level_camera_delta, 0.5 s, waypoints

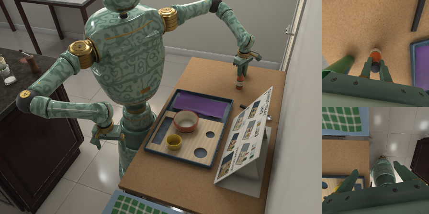R -284 943 782, 0 100 -1, -99 0 14, 100. L 384 1003 1329, 0 100 1, -78 0 -62, 21. Base. Camera 1111, -5 68 73, 100 8 0

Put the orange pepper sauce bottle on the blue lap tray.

R500500500500500500500 L432429383500500500494
